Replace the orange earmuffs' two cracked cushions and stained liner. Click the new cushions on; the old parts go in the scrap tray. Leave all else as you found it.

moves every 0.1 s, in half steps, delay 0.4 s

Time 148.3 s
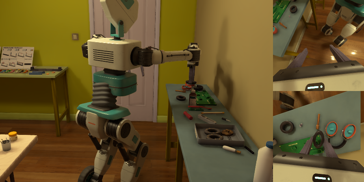C517 R603633729500600498544501590048e587568654 L500632769519582446406500467100e418560779

R502524507
R502510501
hold
R500500500
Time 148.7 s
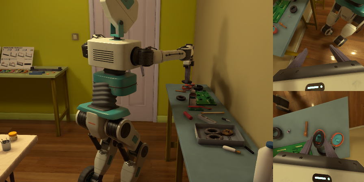C517 R599638746500600498541501591048e577570675 L500632770519582446406500467100e418560779

hold
R500508497
R500518497500498503500
R500524497
R500522500
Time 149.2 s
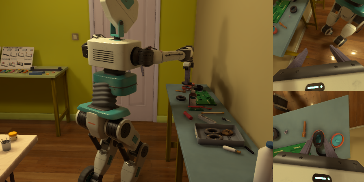C517 R600641747501600499541501591048e577571676 L500632769519582446406500467100e418560779

R500522500
R500524500
R498528499
R498540499
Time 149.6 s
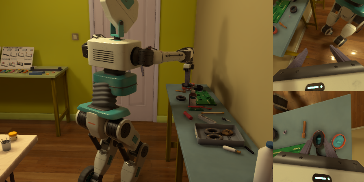C517 R600644746499600499541501591048e577573675 L500632769519582446406500467100e418560779

R498544499
hold
R498530499
R498510499
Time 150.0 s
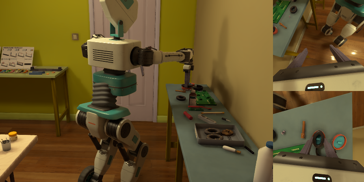C517 R600646746500600500541500591048e576574676 L500632769520582446406501467100e418560779

R498498499
R498488499
R500484500
hold
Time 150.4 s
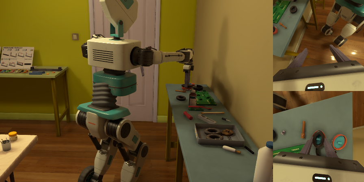C517 R600646746500600499541501591048e576574676 L500632769519582446406501467100e418560779

hold
hold
R500506500
R500514500
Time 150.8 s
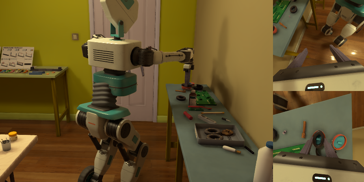C517 R599644746499600499541501591048e577573676 L500632769519582446406500467100e418561780

R500512500
hold
hold
hold
R500502500500500500537
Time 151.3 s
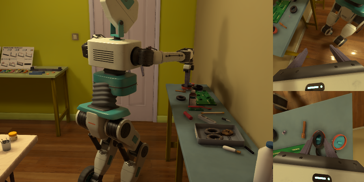C517 R600646746499600499541501591048e577574676 L500632769519582446406500467100e418560779

hold
hold
hold
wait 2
R500496500
